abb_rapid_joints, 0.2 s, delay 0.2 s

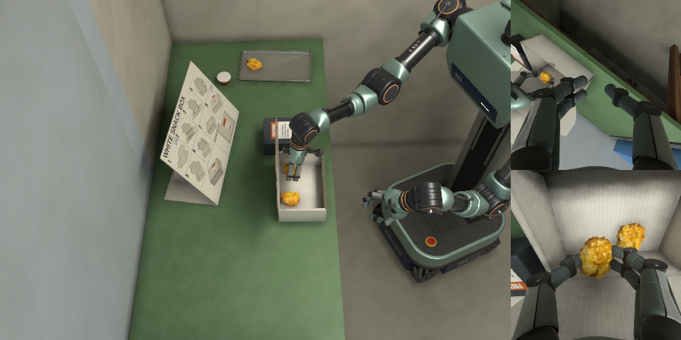R joints 61 -14 40 -12 -94 -55, 699 -111 864, 14 -7 -99, 42 91 0, 36, tips 0 -26 145, 12 27 146, -12 27 147. L joints 21 7 112 37 -103 -71, 556 157 910, 38 -47 -79, 6 87 -49, 25, tips 0 22 145, 12 -20 147, -12 -20 147. Torso joints 641. Base. Camera 1125 788 2368, -17 -53 -83, -92 39 -6
T_ROB_R: MoveAbsJ [60.7,-14.1,39.5,-12.4,-93.5,-54.6], vmax, fine, tool0;
T_ROB_R: g_MoveTo 36.3;
T_ROB_R: Set_thumb [0.0,-26.4,145.0];
T_ROB_R: Set_index [11.5,27.1,146.2];
T_ROB_R: Set_middle [-11.5,26.7,146.5];
T_ROB_L: MoveAbsJ [20.9,7.4,111.7,36.7,-103.2,-70.5], vmax, fine, tool0;
T_ROB_L: g_MoveTo 24.7;
T_ROB_L: Set_thumb [0.0,21.5,145.2];
T_ROB_L: Set_index [11.5,-20.1,146.7];
T_ROB_L: Set_middle [-11.5,-20.4,146.9];
Set_torso [641.0];
Set_base [0.0,0.0,0.0];

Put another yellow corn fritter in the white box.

T_ROB_R: MoveAbsJ [61.5,-13.3,28.3,-11.8,-83.0,-53.0], vmax, fine, tool0;
T_ROB_R: g_MoveTo 21.0;
T_ROB_R: Set_thumb [0.0,-23.3,144.3];
T_ROB_R: Set_index [11.5,25.0,145.7];
T_ROB_R: Set_middle [-11.5,24.1,146.2];
T_ROB_L: g_MoveTo 24.6;
T_ROB_L: Set_thumb [0.0,21.0,144.6];
T_ROB_L: Set_index [11.5,-20.0,146.8];
T_ROB_L: Set_middle [-11.5,-20.3,146.9];
Set_base [0.1,0.1,0.0];
